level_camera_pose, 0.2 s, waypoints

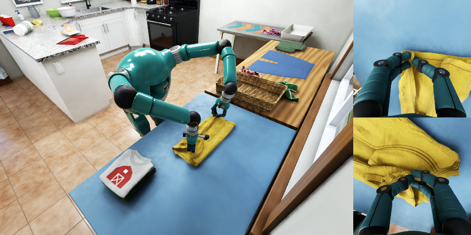R 61 757 599, 1 100 9, -18 9 -98, 0, tips 0 -4 144, 12 7 146, -12 2 144. L 247 766 880, -17 97 17, 71 24 -66, 1, tips 0 8 145, 12 -10 146, -12 -10 146. Base. Camera 1574, -2 66 75, 100 3 0
R515689400501600509482509402000t500500500i500500500m500500500 L562691470483597517571524434001t500500500i500500500m500500500 B500500500

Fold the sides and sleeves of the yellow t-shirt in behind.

R515689400500600505482505402026t500481501i500515501m500518503 L562692469488599512572516433028t500514501i500489501m500489501
